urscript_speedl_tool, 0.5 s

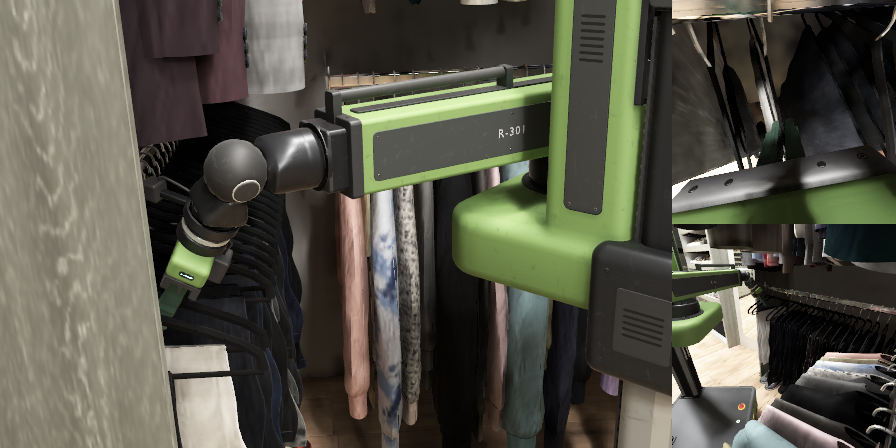R -252 479 981, -49 83 27, 9 -27 96, 6. Camera 1331, -2 35 94, 100 5 0

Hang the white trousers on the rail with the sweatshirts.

speedl(in_tool([0.054, 0.044, -0.005, -0.16, 0.21, 0.00]), a=5)
rq_move(255)
